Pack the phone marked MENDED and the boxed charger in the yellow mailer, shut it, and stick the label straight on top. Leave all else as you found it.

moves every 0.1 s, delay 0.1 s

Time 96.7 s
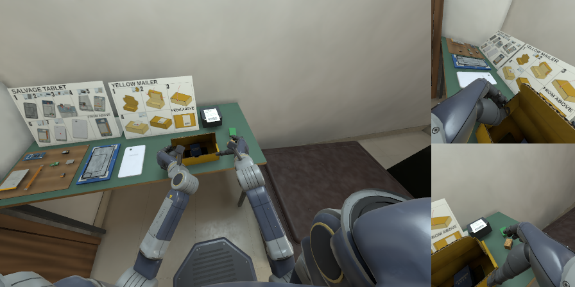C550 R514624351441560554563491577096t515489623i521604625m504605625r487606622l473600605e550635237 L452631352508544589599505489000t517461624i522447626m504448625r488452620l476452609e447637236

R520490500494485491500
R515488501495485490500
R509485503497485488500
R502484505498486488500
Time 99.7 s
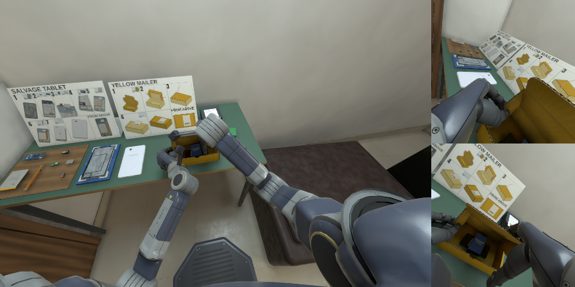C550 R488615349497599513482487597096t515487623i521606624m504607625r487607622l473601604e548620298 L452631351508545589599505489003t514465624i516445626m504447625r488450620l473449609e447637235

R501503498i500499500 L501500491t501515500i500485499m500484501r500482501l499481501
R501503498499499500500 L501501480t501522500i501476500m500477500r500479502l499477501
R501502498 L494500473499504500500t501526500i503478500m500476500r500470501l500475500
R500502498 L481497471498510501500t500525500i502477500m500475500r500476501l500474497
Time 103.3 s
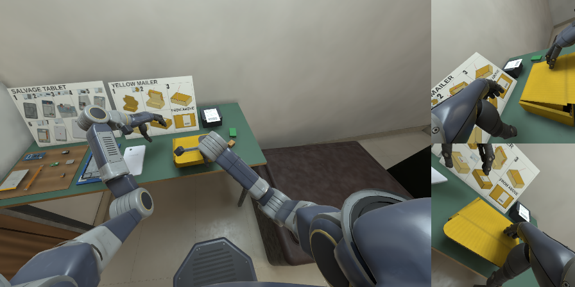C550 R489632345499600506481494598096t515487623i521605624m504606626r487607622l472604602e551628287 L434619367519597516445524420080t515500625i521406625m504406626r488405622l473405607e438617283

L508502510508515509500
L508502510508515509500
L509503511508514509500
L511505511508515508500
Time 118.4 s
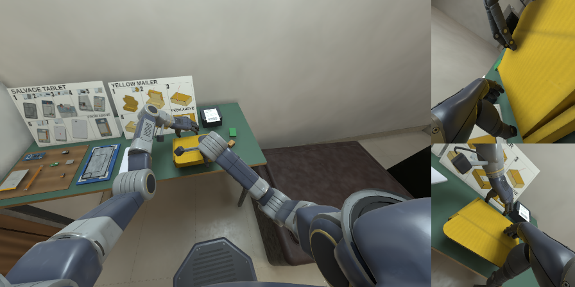C550 R489633345499600506481494598096t515487623i521605624m504606625r487607622l472604602e551628286 L463643386506595531402511484080t515500625i521406625m504406626r488405622l473405607e442604294

R500500500 L502499490
R499500504499500500500 L502499491
R498500508 L501499496
R498500509
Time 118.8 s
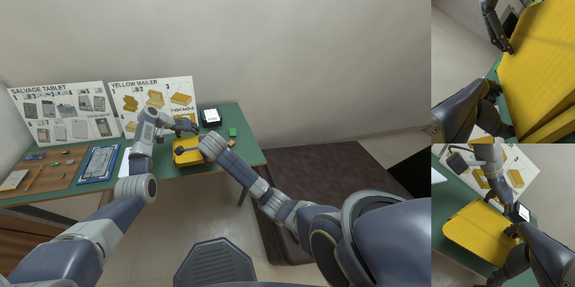C550 R489632346499600505481495598096t515487623i521605624m504605625r487607622l472604602e551628287 L464643384506595531402511484080t515500625i521406625m504406626r488405622l473405607e442607292

R499499508m500501500
R500498505502500500500
R500498503504500501500t500503501m500502500 Li501500500
R500498502505500501500t500505502e505501498
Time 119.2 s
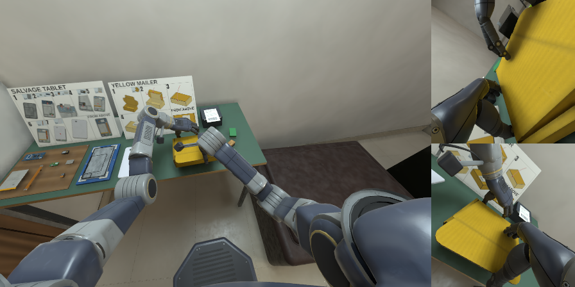C550 R488632349499600505481494598096t515484622i521605624m504605626r487607622l472604602e551626289 L464643384506595531402512484079t515500625i520406625m504406626r488405622l473405607e442607292

R500498502506500501500t501506502
R500499502506500501500t501508503 Li502499500
R500499502506500501500t501510503
R500499503507500502500t501511504 Li503499500
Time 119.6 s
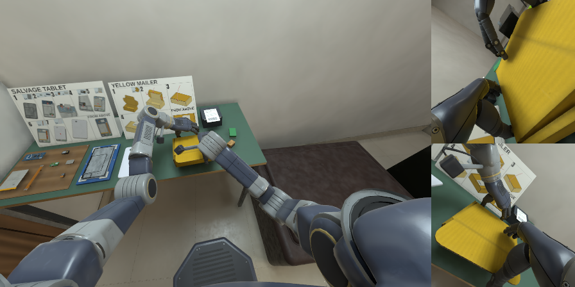C550 R488632350498599513481487597096t515482621i521605624m504606626r487607622l472604602e552628287 L464643384506595531402512484079t515500625i519406625m504406626r488405622l473405607e442607292

R499500505508500502500t501511503
R499500509508501501500t501511503 Li504499500
R498501515506501501500t502513504
R496502523501500500500t502514505
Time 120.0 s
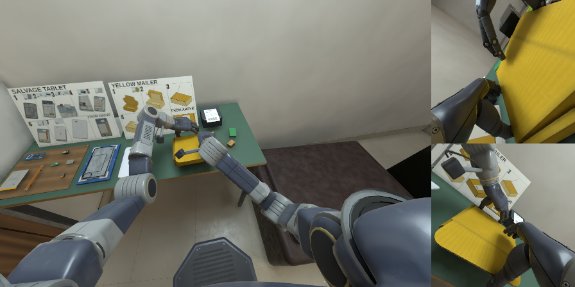C550 R487632352496597523481477595096t514483621i521605624m504606626r487607622l472604602e553629284 L464642385506595532402512483079t515500625i519406625m504406626r488405622l473405607e442607293

R496503529497501500500t502515505 Li505497500
R496503528495501499500t504522507 Lt501500500i507496500
R496502523495501499500t505531511 Lt502500500i509494500
R498502512t504526508 Li508496500
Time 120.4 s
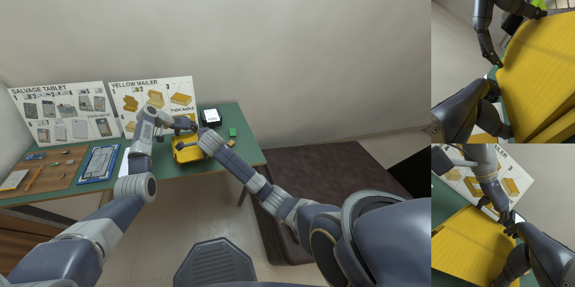C550 R486633361496598518480481596096t514479620i521605624m504606626r487607622l472604602e552626290 L463642385506595531402512482079t514501624i517407625m503406626r488405622l473405607e442606293

R500500502 Li506499500
Rt501505501
Rt500499500 Li503501500
Rt500495499
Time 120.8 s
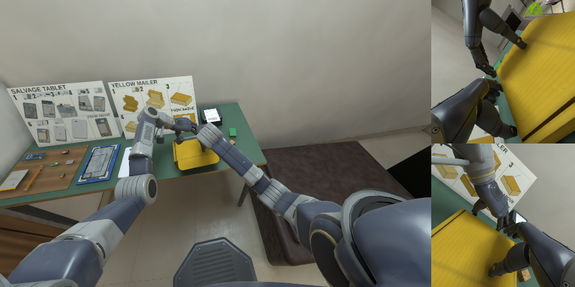C550 R485633364497599515481484597088t517504627i521605624m504607626r487607622l472604602e551624293 L464643383506595531402512484081t515501624i526404625m504406626r488405622l473405607e442607292

R500500499500500500500t499492498 Li500501500
Rt499490497 Li500501500
Rt499490497 Li499502500
Rt499491497 Li498502500
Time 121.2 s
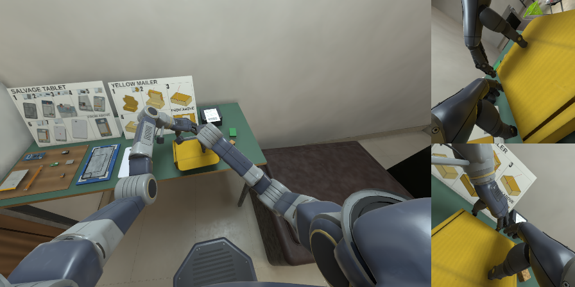C550 R485634364497599515481484597094t517497625i521605624m504607626r487607622l472604602e551624293 L464643383506595531402512484080t515501624i526405625m504406626r488405622l473405607e442607292

R500499499t499493498 Li498501500
Li496500500
Rt499498500
hold
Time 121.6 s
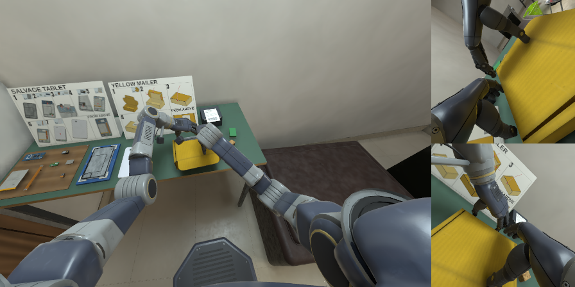C550 R485634364497599515481484597096t516488623i521605624m504607626r487607622l472604602e551624293 L464643383506595531402511484080t515501624i524406625m504406626r488405622l473405607e442607292

hold
hold
hold
R502496493503500501500t500508502i500487502m500491500r500492500l500494503
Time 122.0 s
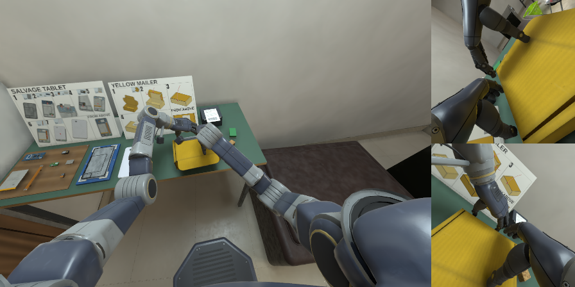C550 R485633364497599515481484597096t515488623i521605624m504607626r487607622l472604602e551624293 L464643383506595531402511484080t515501624i521406625m504406626r488405622l473405607e442607292

R503492486506500501500t500512502i500483502m500488500r500488500l501491505
R503490483507500501500m500489500r500488500
R503489483507500501500t500511500i500490500m500489500r500489500l500494503
R504488482506500501500t500509499i500498499m500489499r500489500l500493503
